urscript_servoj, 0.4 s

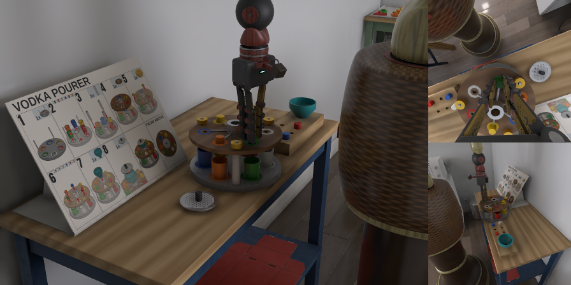R joints -11 31 18 129 6 2 32, 393 70 957, -1 0 -100, 47 88 0, 19. Torso joints 412. Camera 37 1176 1448, 35 -84 -41, -93 -38 -1
servoj([-0.1850, 0.5449, 0.3211, 2.2466, 0.1089, 0.0340, 0.5644])
rq_move(217)
set_torso([0.412])

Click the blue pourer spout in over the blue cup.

servoj([-0.1847, 0.5270, 0.3093, 2.2614, 0.0957, 0.0452, 0.5769])
rq_move(196)
